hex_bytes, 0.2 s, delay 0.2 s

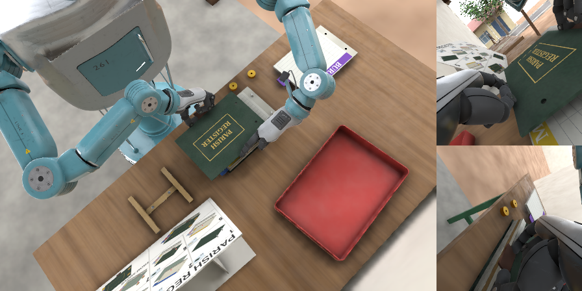R -127 838 388, 24 94 -25, 74 0 68, 17, tips 18 25 106, 17 70 107, 6 45 63. L 33 847 301, -26 95 -17, 69 31 66, 0, tips 33 -78 94, 27 -110 121, 5 -40 64. Base. Camera 1711, -10 94 34, 99 10 0

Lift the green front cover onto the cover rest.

8435A67ED7F77FC7F9FAF8008008008008008008008008008405CC8BE8077FB7F2FFF800800800811808806800800800800800800
